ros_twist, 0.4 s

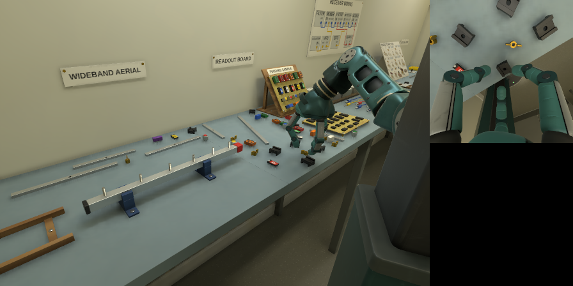R 336 168 59, 0 0 -100, -9 -100 0, 43, tips 0 -30 152, 26 15 152, -26 15 152. Base. Camera -344 186 368, 84 34 -44, 37 -93 0

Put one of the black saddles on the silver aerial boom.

twist: {linear: {x: 0.004, y: -0.014, z: 0.000}, angular: {x: 0.01, y: 0.00, z: 0.00}}
gripper: {position: 0.044}
thumb: {thumb_x: 0.000, thumb_y: 0.000, thumb_z: 0.000}
index: {index_x: 0.000, index_y: 0.000, index_z: 0.000}
middle: {middle_x: 0.000, middle_y: 0.000, middle_z: 0.000}
cmd_vel: {linear: {x: 0.000, y: 0.000}, angular: {z: 0.000}}
